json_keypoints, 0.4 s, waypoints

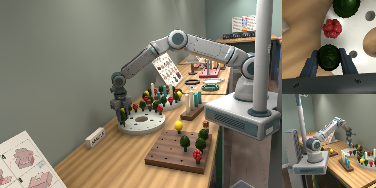R 447 548 85, 9 0 -100, 13 -99 1, 39. Base. Camera -548 968 559, 83 -46 -31, -52 -85 -12
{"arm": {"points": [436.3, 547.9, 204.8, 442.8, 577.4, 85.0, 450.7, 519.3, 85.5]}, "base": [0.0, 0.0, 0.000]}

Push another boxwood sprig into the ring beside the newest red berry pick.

{"arm": {"points": [435.8, 547.5, 184.2, 442.9, 572.4, 64.5, 449.6, 523.6, 64.8]}, "base": [-0.1, 0.0, 0.000]}
